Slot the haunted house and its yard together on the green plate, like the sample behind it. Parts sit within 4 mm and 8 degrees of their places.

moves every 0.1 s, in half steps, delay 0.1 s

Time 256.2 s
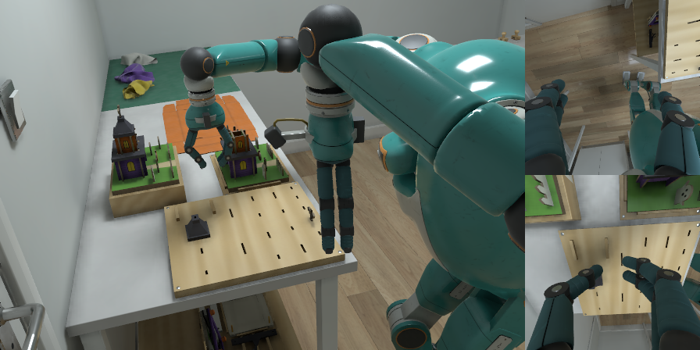C529 R460626499501600501597499525027t500477646i512522646m488522647e508579554 L516589388499600501502499600126t500575645i512426647m488426647e557557331

R471538416500500503500
R474538426
R479540445
R484538461
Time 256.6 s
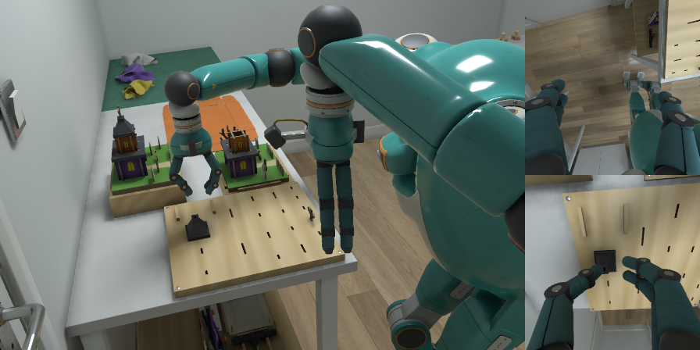C529 R452635479499600501597500525027t500477646i512522646m488522647e503583533 L516589388499600501502499600126t500575645i512426647m488426647e557557331

R491530479
R495520491
R499510498
hold
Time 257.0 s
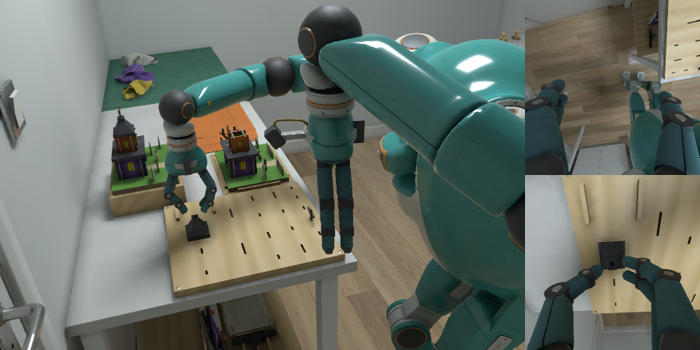C529 R450640475499600501597501525027t500477646i512522646m488522647e502585530 L516589388499600501502499600126t500575645i512426647m488426647e557557331

hold
R500500500
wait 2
R500506500
R502514499
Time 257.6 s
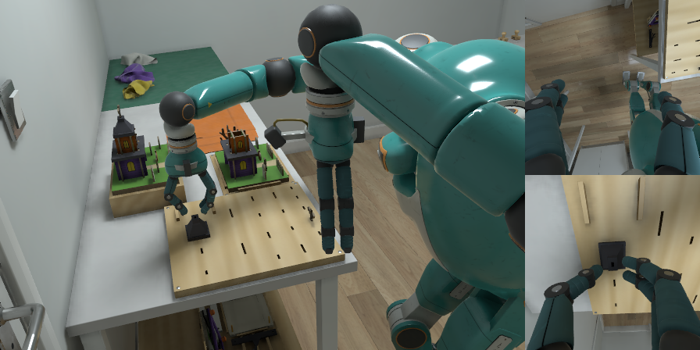C529 R450640475499600501597501525027t500477646i512522646m488522647e502585530 L516589388499600501502499600126t500575645i512426647m488426647e557557331

R502520499
R499522498
R499518498
R500514500
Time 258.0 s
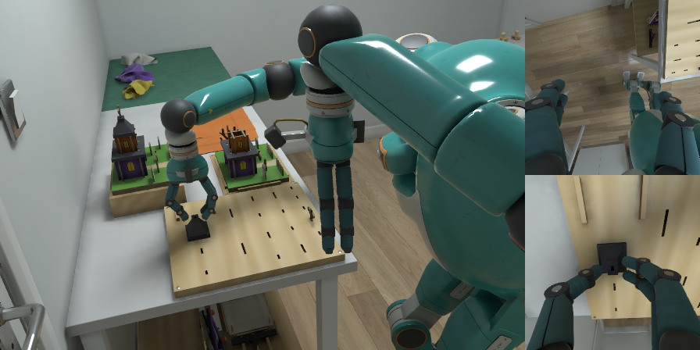C529 R450645475499600501597501525027t500477646i512522646m488522647e503587530 L516589388499600501502499600126t500575645i512426647m488426647e557557331

hold
hold
Rt500505500i500496500m500495500
Rt500506500i500495500
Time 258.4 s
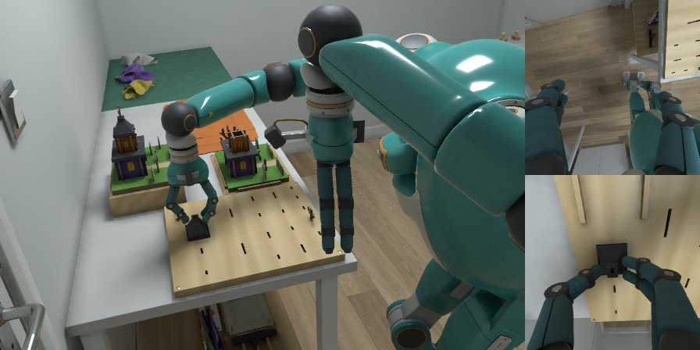C529 R451646475499600501597501525027t500478646i512522646m488522647e503588529 L516589388499600501502499600126t500575645i512426647m488426647e557557331

Rt500506500m500495500
Rt500506500i500495500m500495500
Rt500506500i500495500m500495500
Rt500506500i500495500m500495500
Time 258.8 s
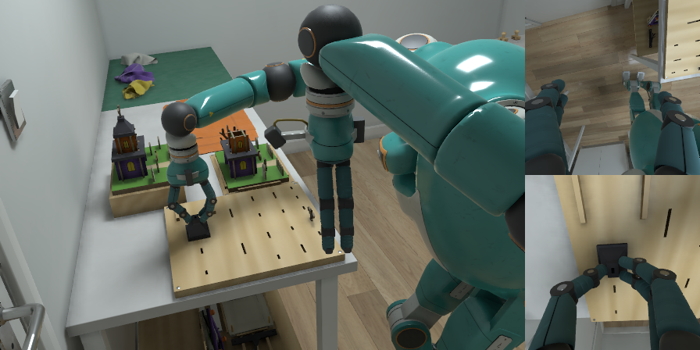C529 R451646475499600501597501525014t500485646i512516647m488516647e503588530 L516589388499600501502499600126t500575645i512426647m488426647e557557331

Rt500502499i500499500m500499500
Rt500505497i500497498m500496498
Rt500509496i500495498m500494497
Rt500510496i500493497m500493497
hold
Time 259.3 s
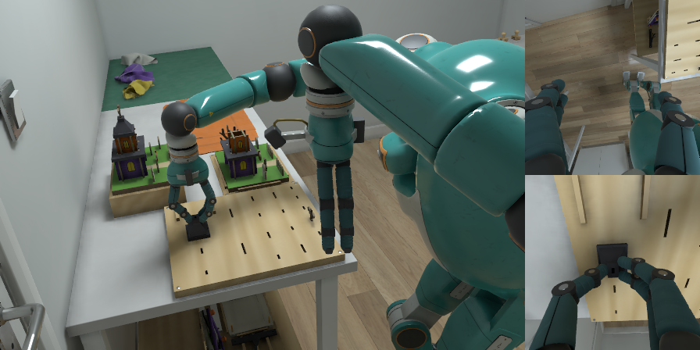C529 R451646475499600501597501525012t500486646i512515647m488515647e503588530 L516589388499600501502499600126t500575645i512426647m488426647e557557331

hold
R500490500
R500480500
R501466504
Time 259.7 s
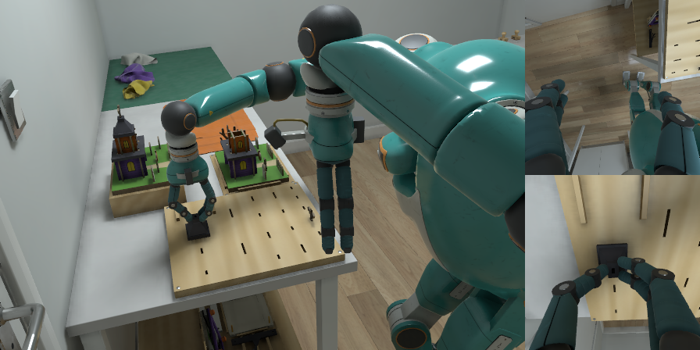C529 R450644475499600501597501525011t500486646i512515646m488515647e503587530 L516589388499600501502499600126t500575645i512426647m488426647e557557331

R504454512
R511444532
R519442556
R524444578
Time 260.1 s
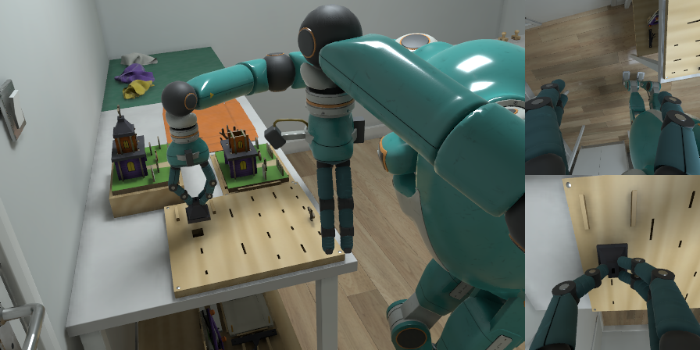C529 R453633482499600501597501525011t500486646i512515646m488515647e503582538 L516589388499600501502499600126t500575645i512426647m488426647e557557331

R527446588499500498500
R531450596
R531454596
R531456599
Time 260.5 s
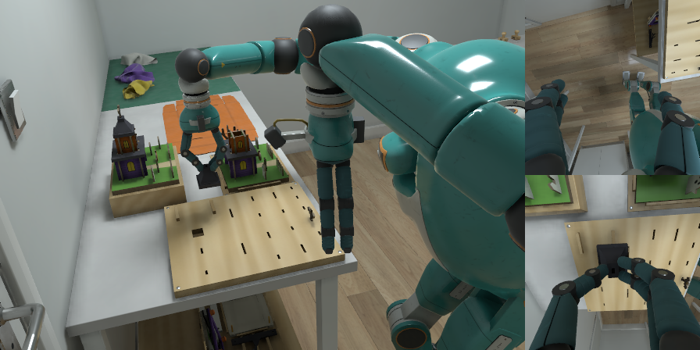C529 R459622502499600500597501525011t500486646i512515646m488515647e509577557 L516589388499600501502499600126t500575645i512426647m488426647e558557331

R531460599
R532464600
R532466600
R532472597
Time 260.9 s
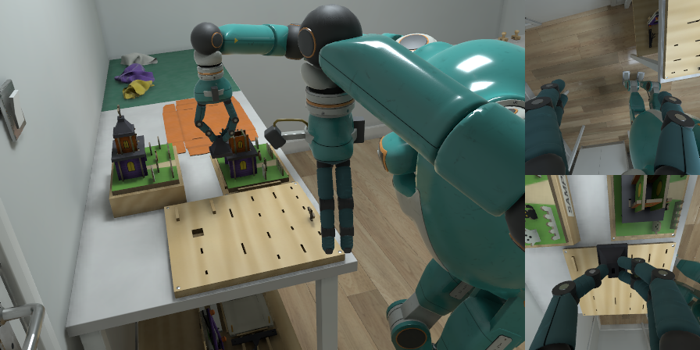C529 R465615520499600500597501525011t500486646i512515646m488515647e517574569 L516589388499600501502499600126t500575645i512426647m488426647e558557331

R530478591
R525482580
R521488568
R515496554e535486528
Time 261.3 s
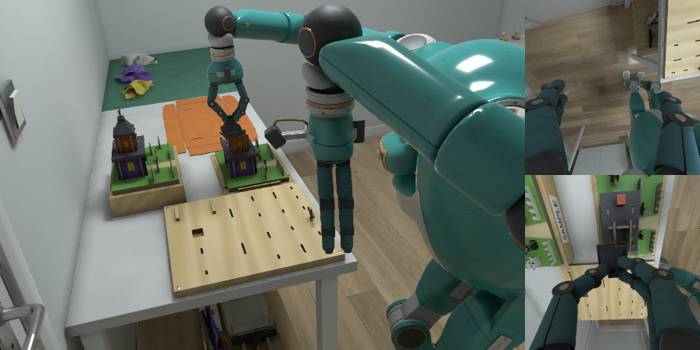C529 R471611539500600500597500525011t500486646i512515646m488515647e529571582 L516589388499600501502499600126t500575645i512426647m488426647e558557331

R513504541
R507508525
R503510513
R501506504
